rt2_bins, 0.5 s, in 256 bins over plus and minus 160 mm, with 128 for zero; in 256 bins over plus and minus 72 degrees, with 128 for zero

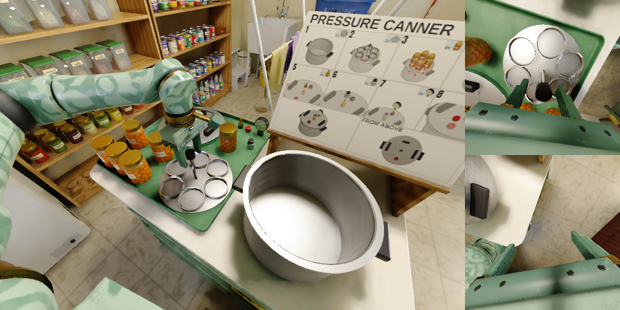R 366 -369 200, 0 1 -100, 42 -91 -1, 110. L 468 263 114, -1 0 -100, -99 14 1, 56. Base. Head 21 46. Camera 185 28 474, 65 24 -72, 35 -94 0

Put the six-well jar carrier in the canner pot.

0 128 128 128 128 128 128 0 128 128 127 128 128 128 218 128 128 128 128 128
